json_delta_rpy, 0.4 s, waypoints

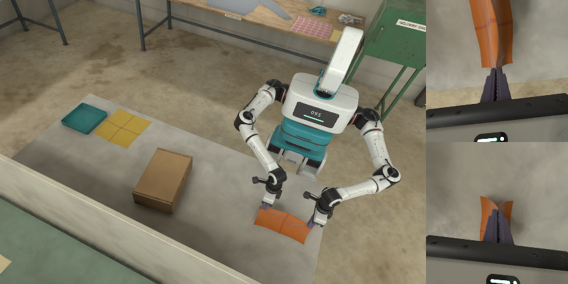R 551 -72 104, 1 0 -100, -100 -1 -1, 2. L 548 154 103, 0 0 -100, -100 -1 0, 2. Base. Camera 1291 -120 1327, -62 -21 -75, -40 91 7

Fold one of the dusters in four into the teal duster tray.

{"right": {"position": {"x": -29.0, "y": -0.3, "z": 27.4}, "rotation": {"roll": -0.1, "pitch": 0.3, "yaw": 0.0}, "grip": 0.01}, "left": {"position": {"x": -29.1, "y": -0.6, "z": 28.4}, "rotation": {"roll": 0.0, "pitch": 0.2, "yaw": 0.0}, "grip": 0.01}, "base": {"forward": 0.2, "left": 0.0, "turn_left": 0.0}}
